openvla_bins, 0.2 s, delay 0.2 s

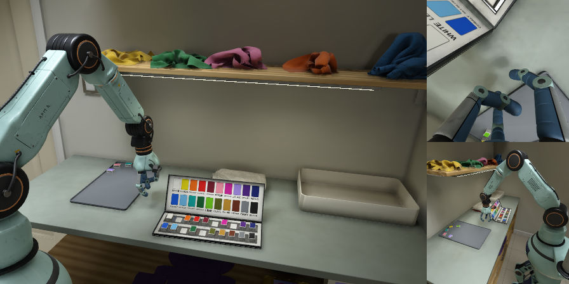R -236 177 1187, 9 93 35, -99 10 0, 45, tips 0 28 102, 27 16 147, -28 16 147. Base. Camera 1476, 2 -93 -36

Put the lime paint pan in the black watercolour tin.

115 116 162 129 125 123 81 128 128 128 128 128 128 128 128 128 128 128 128
